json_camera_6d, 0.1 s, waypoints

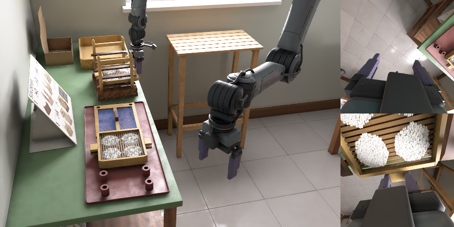R -176 -239 1977, -2 85 53, -29 -51 81, 39. L 129 137 983, -2 85 53, -67 -41 62, 94. Base. Camera 947, 2 -85 -53
{"right": {"position": [-0.176, -0.239, 1.977], "rotation": [-0.956, 0.141, -0.259, -0.294, -0.509, 0.809], "gripper": 0.039}, "left": {"position": [0.129, 0.137, 0.983], "rotation": [-0.745, 0.345, -0.572, -0.667, -0.407, 0.623], "gripper": 0.094}, "base": [0.000, 0.000, 0.000]}

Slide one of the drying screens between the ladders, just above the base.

{"right": {"position": [-0.193, -0.234, 1.974], "rotation": [-0.961, 0.130, -0.246, -0.277, -0.514, 0.812], "gripper": 0.000}, "left": {"position": [0.129, 0.137, 0.983], "rotation": [-0.744, 0.345, -0.572, -0.668, -0.408, 0.623], "gripper": 0.094}, "base": [0.000, 0.000, 0.000]}
